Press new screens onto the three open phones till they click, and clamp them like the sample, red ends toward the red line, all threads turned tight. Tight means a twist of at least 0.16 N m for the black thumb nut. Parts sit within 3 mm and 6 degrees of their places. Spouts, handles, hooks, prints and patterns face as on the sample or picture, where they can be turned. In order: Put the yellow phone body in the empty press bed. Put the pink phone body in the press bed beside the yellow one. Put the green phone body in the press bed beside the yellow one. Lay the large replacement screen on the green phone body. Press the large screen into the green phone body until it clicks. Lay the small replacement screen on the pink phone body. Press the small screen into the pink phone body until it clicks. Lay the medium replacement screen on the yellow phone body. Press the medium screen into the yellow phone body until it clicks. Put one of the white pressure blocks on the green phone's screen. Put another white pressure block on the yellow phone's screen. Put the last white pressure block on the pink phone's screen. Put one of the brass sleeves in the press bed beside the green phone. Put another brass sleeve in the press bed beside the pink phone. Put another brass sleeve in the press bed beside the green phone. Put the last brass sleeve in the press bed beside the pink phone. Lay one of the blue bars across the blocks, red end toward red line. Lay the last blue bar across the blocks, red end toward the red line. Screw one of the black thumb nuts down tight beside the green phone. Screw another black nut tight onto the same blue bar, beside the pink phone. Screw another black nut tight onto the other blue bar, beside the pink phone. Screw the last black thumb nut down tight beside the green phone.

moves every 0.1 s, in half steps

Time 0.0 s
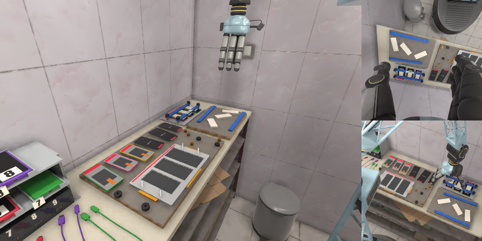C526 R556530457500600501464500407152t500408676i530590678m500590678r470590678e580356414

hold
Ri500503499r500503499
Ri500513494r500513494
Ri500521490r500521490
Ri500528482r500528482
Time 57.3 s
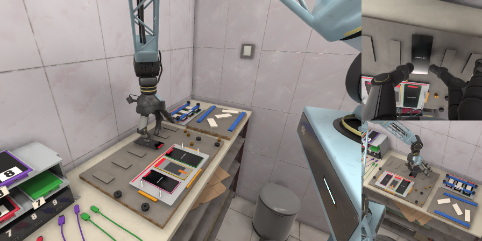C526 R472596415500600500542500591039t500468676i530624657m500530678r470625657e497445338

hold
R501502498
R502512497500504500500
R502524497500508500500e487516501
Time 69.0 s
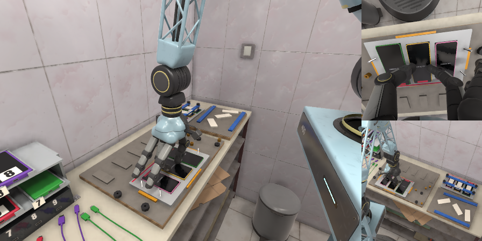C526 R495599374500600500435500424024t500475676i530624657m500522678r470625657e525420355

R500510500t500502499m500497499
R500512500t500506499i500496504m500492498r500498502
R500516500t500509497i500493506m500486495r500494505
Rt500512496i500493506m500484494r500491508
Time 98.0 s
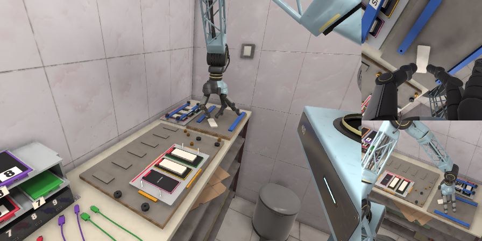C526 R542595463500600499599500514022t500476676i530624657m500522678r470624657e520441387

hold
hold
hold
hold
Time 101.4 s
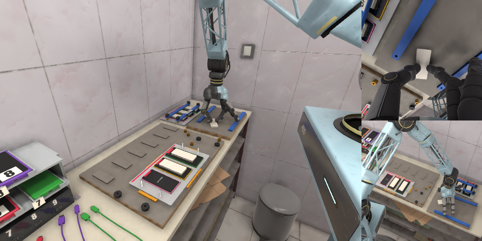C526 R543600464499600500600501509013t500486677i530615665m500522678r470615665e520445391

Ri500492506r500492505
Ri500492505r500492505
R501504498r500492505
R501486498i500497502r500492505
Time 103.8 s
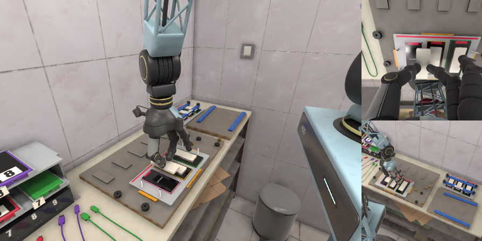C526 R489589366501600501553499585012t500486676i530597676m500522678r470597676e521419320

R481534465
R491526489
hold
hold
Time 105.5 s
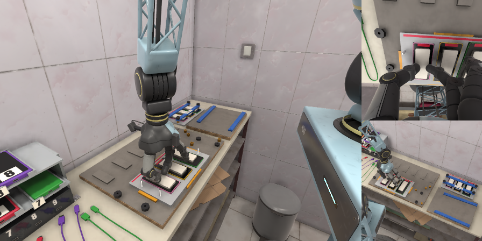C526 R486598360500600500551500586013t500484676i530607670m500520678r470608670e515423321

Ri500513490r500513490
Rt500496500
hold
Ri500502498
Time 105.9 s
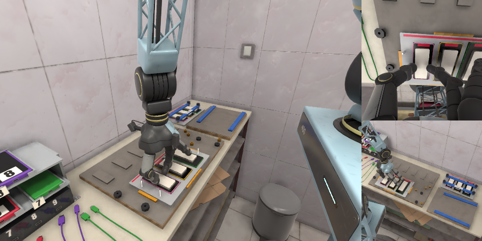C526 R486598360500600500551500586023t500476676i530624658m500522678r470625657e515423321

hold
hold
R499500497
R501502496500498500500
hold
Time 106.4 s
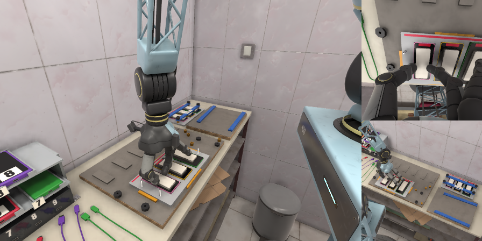C526 R486598359500600500550500587023t500476676i530624657m500522678r470625657e515423321

R501504498
hold
Rt500504500m500497500
Rt500505500m500496501
Rt500505500
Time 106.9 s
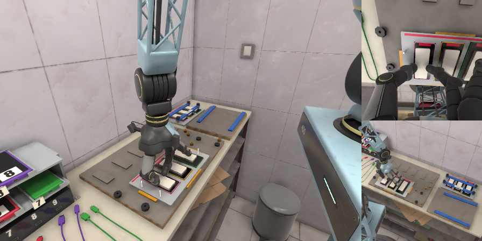C526 R486598359500600500550500587019t500478676i530625657m500520678r470625657e515424321

Rt500505500m500496501
Rt500506500m500495500
Rm500494500
Rt500502500m500494500
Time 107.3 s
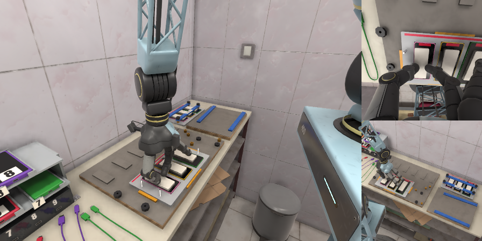C526 R486598359500600500550500587012t500482677i530625657m500518679r470625657e515423321

Rt500500499m500493499
Rm500492499
Rt500501499m500492499
Rm500492499
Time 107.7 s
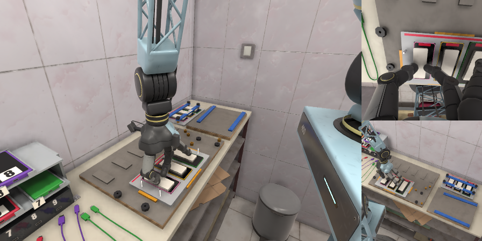C526 R486598359500600500550500587012t500479677i530625657m500514679r470625657e515423321

Rt500502499m500497499
Rt500505498i500499501m500493497r500499501
Rt500509497i500494505m500489495r500496504
Rt500510496i500493506m500485494r500491507
Ri500493506r500491507
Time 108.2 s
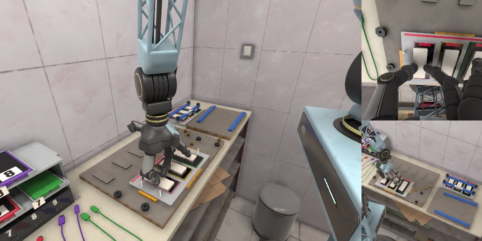C526 R486598359500600500550500587012t500479677i530620661m500514679r470621660e515423321

Ri500492506r500492506
Ri500492506r500492506
Ri500492506r500492505
Ri500492505r500492505
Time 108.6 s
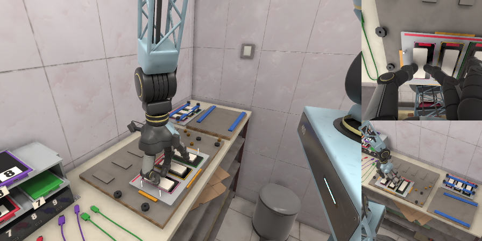C526 R486598359500600500550500587012t500479676i530611668m500514679r470609669e515423321

Ri500492505r500492505
R500498500r500492505
R500490500i500493504r500492505e504496483
R501482506e510492482
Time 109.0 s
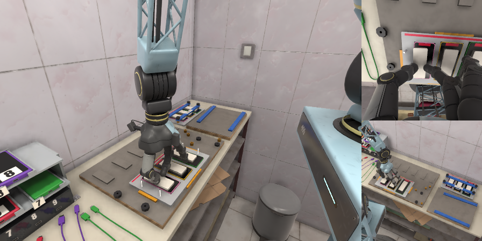C526 R486597359500600500550500587012t500479676i530603673m500514679r470600674e516423320

R502478511500502500500e511490491
R503484514e508492498
R500492510i500498501r500500499e504496501
hold
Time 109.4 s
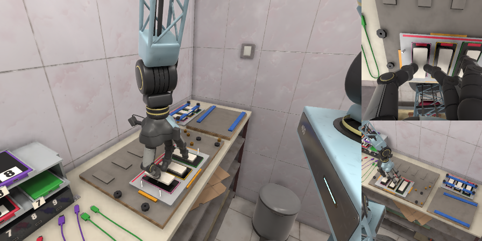C526 R486594361500600500551500586012t500479676i530599675m500514679r470598675e517422319

hold
Ri500498501r500497501
R503506499
R506516499
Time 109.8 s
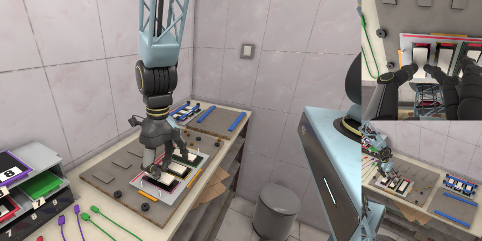C526 R487595361500600500551500586012t500479676i530598675m500514679r470596676e517422319

R507522500
R504516501
R500508500t500509497i500502499m500487494r500502499
Rt500504498i500513492m500495496r500514493
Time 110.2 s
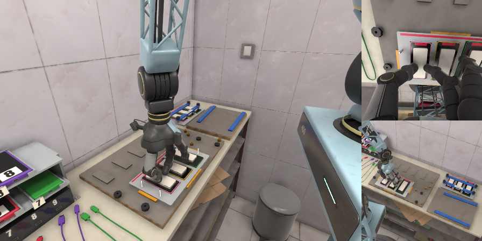C526 R487598361500600500551500586012t500479676i530598676m500514679r470595676e515423321

Rt500499499i500517490m500504498r500517491
Rt500497499i500522485m500507499r500522487
Rm500508500r500516489
Ri500510492m500506501r500513490
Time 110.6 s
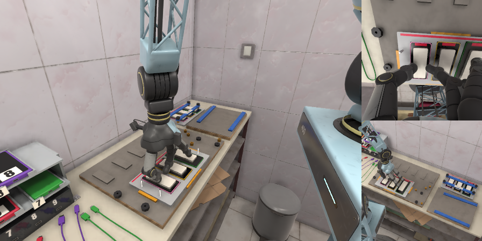C526 R487598361500600500551500586021t500477675i530620661m500521678r470619662e515424321

Ri500506495m500502500r500508493
Rr500504496
hold
Rr500503497
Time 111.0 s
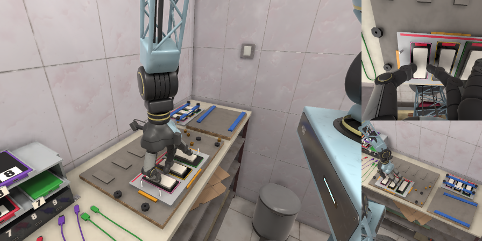C526 R487598361500600500551500586022t500476675i530624657m500522678r470621660e515424321

Rr500503497
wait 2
R507478505
R513456514r500503497
R525454527500512500500
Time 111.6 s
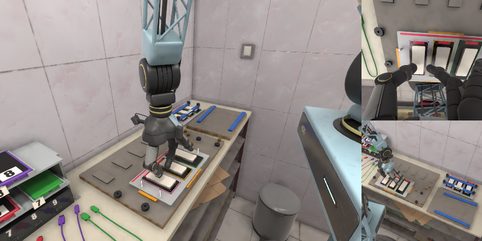C526 R489592363499600500551500586022t500476675i530624657m500522678r470620661e518421320

R540470545501526498500
R559486565501540498500r500503497
R575494581500552500500
R584500593500560500500r500503497
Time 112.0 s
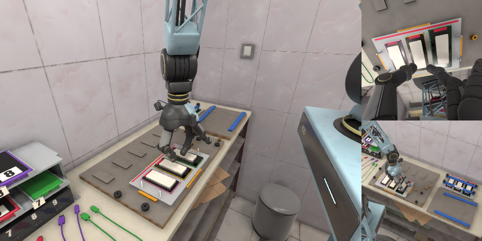C526 R500589374500600500572500570022t500476675i530624657m500522678r470619662e522418326

R585500595500562500500r500506494
R586500594501562498500
R588500595501562498500r500507494
R586500594501562498500
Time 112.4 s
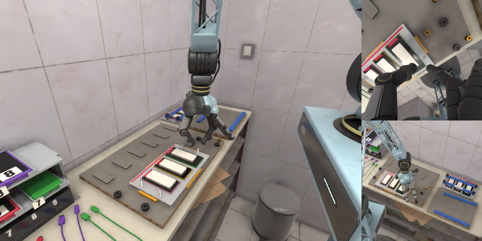C526 R520589396500600500596500527022t500476675i530624657m500522678r470621661e523418339

R584500593501562498500r500503497
R584500593501560498500r500503497e485524560
R581502590501558498500e484528562
R567506576501550498500r500505496e487528557
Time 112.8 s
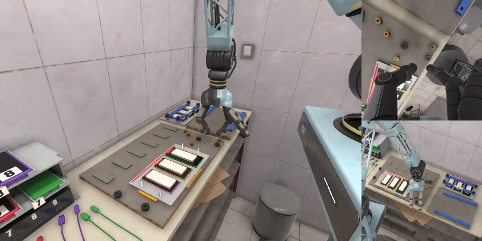C526 R536590415500600500599500484022t500476675i530624657m500522678r470621660e521422353

R553512557500538500500e489528551
R535524537500520500500e490528546
R522534525r500501499e491526545
R511526512
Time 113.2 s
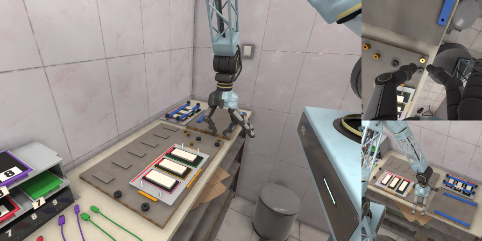C526 R543595422500600499596500471022t500476675i530624657m500522678r470625656e519428363

hold
hold
hold
R502516501
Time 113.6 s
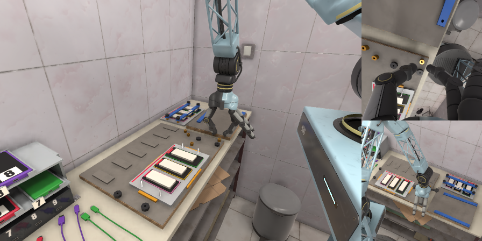C526 R543595422500600500596500472022t500476675i530624657m500522678r470625657e519429365

R502532501
R501538503
R499532502
R500518500
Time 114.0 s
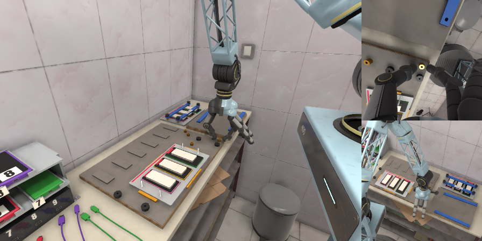C526 R544602423500600499596500472022t500476675i530624657m500522678r470625657e517433370

hold
hold
R502502501t500500501
hold
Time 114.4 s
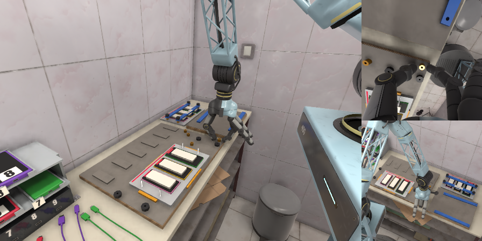C526 R544603423500600500596500472022t500476675i530624657m500522678r470625657e517434371

R500502500
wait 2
Rt500499500
Rt500501500m500499500
R503502499t500504500m500496500
hold
Rm500496500
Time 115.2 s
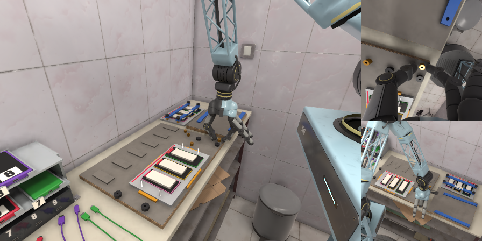C526 R544603423500600500596500472018t500477676i530624657m500519678r470625657e518433371

Rt500505500m500496500
R503502499501502498500t500506499m500496500
Rm500496500
Rt500506499m500496500
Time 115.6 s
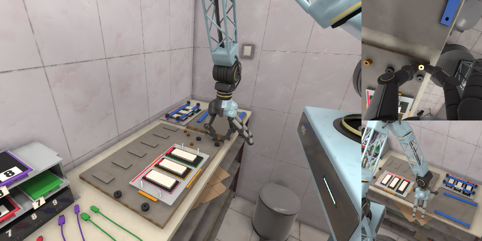C526 R544603423500600500596500471013t500480676i530624657m500516678r470625657e518433371

Rt500502499m500498499r500499501
R500498500t500504499i500497503m500495498r500495504
R501480498i500494505r500493506
R498456496t500505498i500493506m500494498r500493506
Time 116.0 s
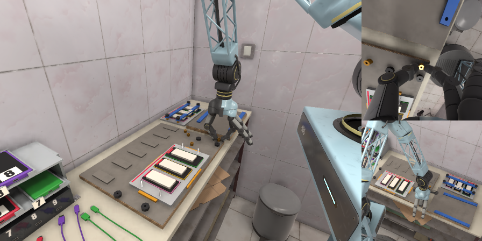C526 R544601423500600500596500471011t500481676i530622659m500515678r470621660e518432370

R480436479i500494505r500492506
R462432459t500504499i500494504r500493505e516450414
R440452439i500496503e518454415
R426478424i500497502r500494504e504470420
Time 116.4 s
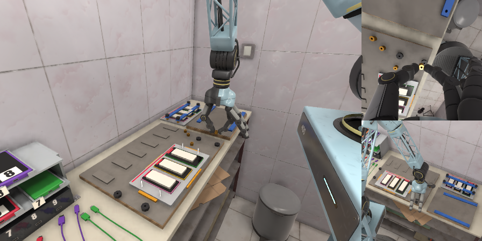C526 R537589415500600501596500471010t500482676i530614665m500515678r470613666e522423355

R418498418i500495503e489490422
R421506418
R438514435
R458522456i500497502r500499501
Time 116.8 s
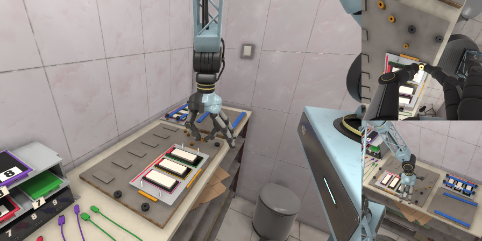C526 R521590399501600501596500471010t500482676i530609668m500515678r470609669e519422340

R478520480
hold
hold
hold
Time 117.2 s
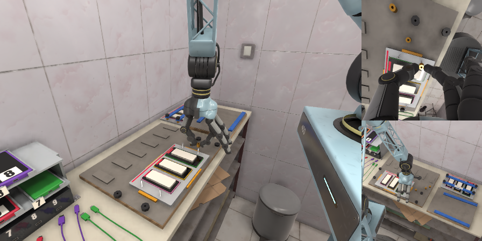C526 R518592397500600500596500471010t500482676i530608670m500515678r470608669e517423339

hold
R499502497
R499504497
R499508497
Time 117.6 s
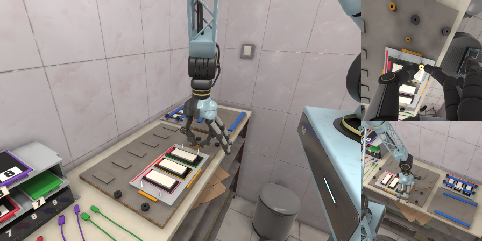C526 R518593396500600500596500471010t500482676i530607670m500515678r470608670e517423339

R500510500
R500510500
R500510500
R500510500500502500500
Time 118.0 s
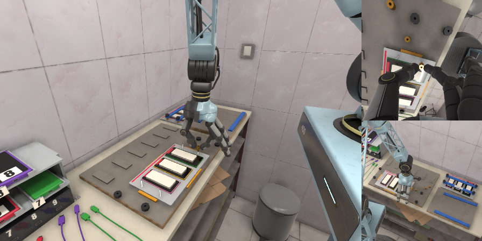C526 R518595396500600500596500471010t500482676i530607670m500515678r470608670e516424341

R500512500
R500512500
R500510500
R500510500
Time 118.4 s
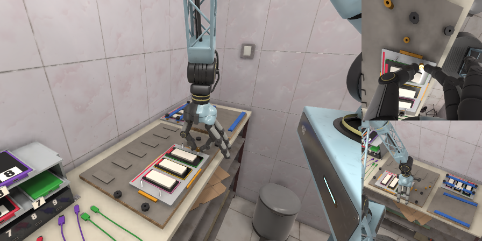C526 R518597396500600500596500470010t500482676i530607670m500515678r470608670e514426343

R501510498
R501512498
R500510500t500503499m500495499
R500506500t500501500m500498500
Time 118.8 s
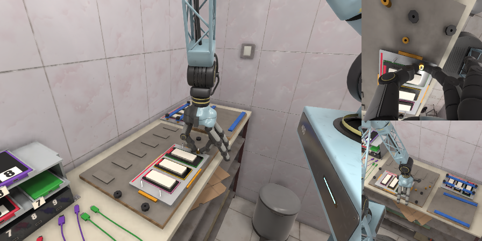C526 R518600396500600500595500470010t500481676i530607670m500515678r470608670e513427345

R500502500t500499500m500501500
hold
Rt500499500
Rt500499500m500501500
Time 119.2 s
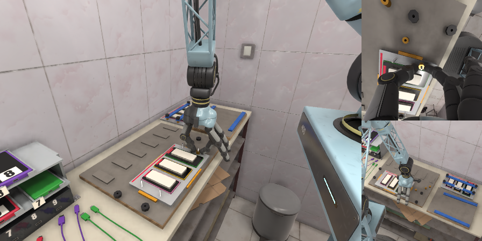C526 R518600396500600500595500470013t500480676i530607670m500516678r470608670e513427345

Rt500497500m500503500
Rt500495500i500505497m500506500r500505497
Ri500511493r500510493
Ri500513490r500512491
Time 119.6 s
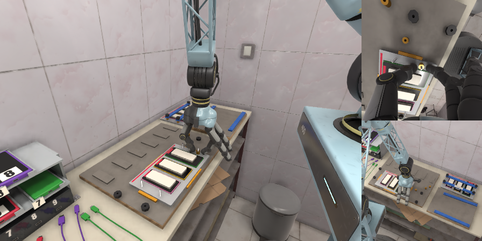C526 R518600396500600500595500470022t500476677i530615665m500521678r470615665e513427345

Rt500499499i500511491r500508494
Ri500505496r500507494
Ri500503497r500505496
Ri500503497r500504496
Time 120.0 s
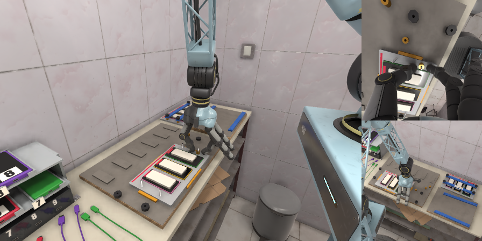C526 R518600396500600500595500470023t500476676i530618662m500522678r470622659e513427345

Ri500505496
Ri500503497
hold
R500498500i500505496
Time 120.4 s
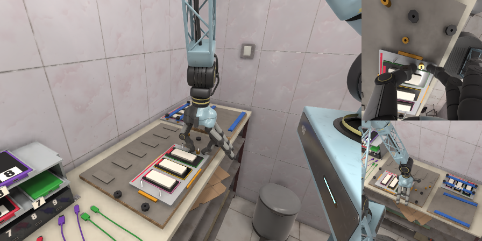C526 R518600396500600500595500470023t500476676i530616664m500522678r470624657e513427345

R499476504i500509492
R498452510500498500500
R490446542499490502500i500505496
R484458576500482500500i500504497
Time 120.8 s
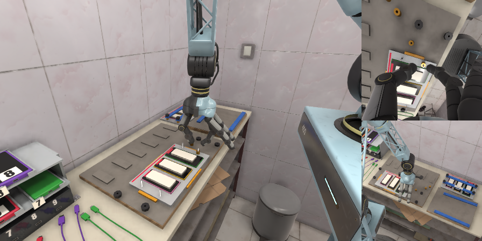C526 R517591402500600500597500475023t500476676i530624658m500522678r470625657e517423341

R477476606498478499500i500502498
R474490611500476500500
R476504612500474500500
R476512608500476500500i500502498e475544563
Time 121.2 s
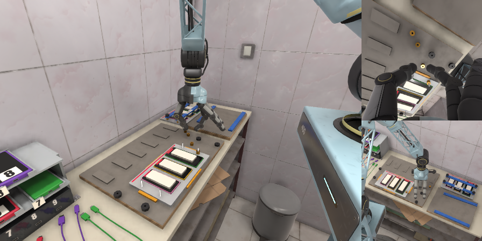C526 R512590424501600499600499492023t500476676i530623659m500522678r470625657e513429351

R483524581502484501500e476544556
R489534551e481536545
R497528522502498501500
hold
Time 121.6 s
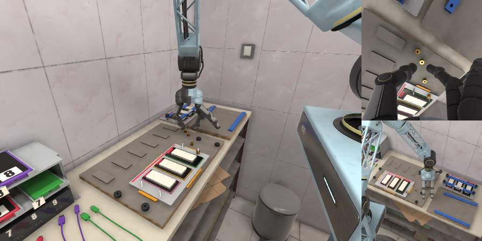C526 R510595434500600499600499497023t500476676i530623659m500522678r470625657e509437361

hold
hold
R502516501
R502532501
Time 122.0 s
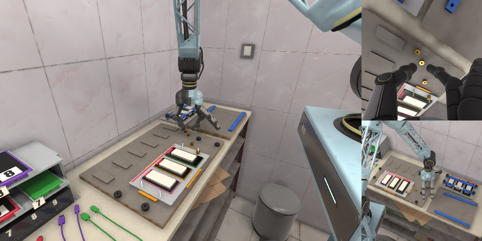C526 R510597434500600500600500497023t500476676i530623659m500522678r470625657e509437361

R503540499
R501532498
R501520498
hold
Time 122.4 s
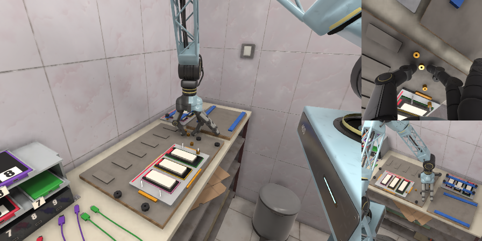C526 R510603434500600500600500497023t500476675i530623659m500522678r470625657e507441365

hold
Rt500501501i500502498m500498500
Rt500504501m500495500
hold
R502500501t500505500m500495500
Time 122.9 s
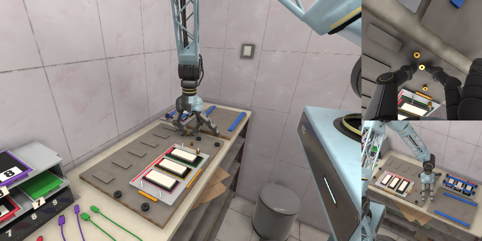C526 R510602434500600500600500497018t500477676i530622659m500519678r470625657e507440365

Rt500506500m500495500
Rt500507499m500495500
Rm500495500
Rt500502499m500498499
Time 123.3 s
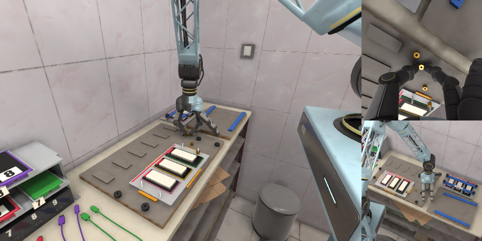C526 R510602434500600500600500497010t500481676i530622660m500515679r470625657e508440365

Rt500504498i500501499m500494497r500496503
Ri500498502r500493506
Rt500505499i500496503m500494498r500493506
Ri500496503r500494505
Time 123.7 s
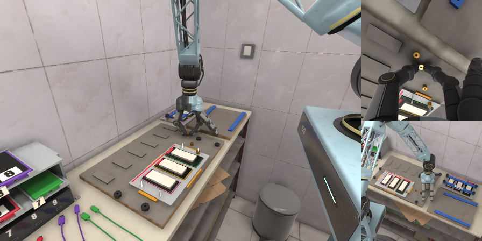C526 R510602434500600500600500497010t500481676i530618663m500514678r470618662e507440365

Ri500497502r500492506
Rt500505498r500492506
R500502500i500502498r500493505
hold
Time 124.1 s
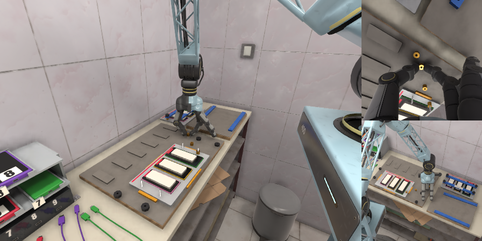C526 R510602434500600500600500497009t500482676i530611668m500514678r470610668e507440365

hold
R500480500
R499458497
R496448492500490500500
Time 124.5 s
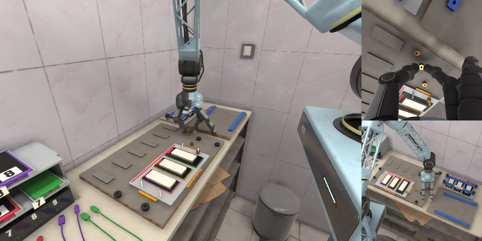C526 R510597434500600500600500498009t500482676i530610669m500514678r470609669e509438363

R493452483500478500500
R484458467500460500500
R474464446500444500500
R462478422500426500500
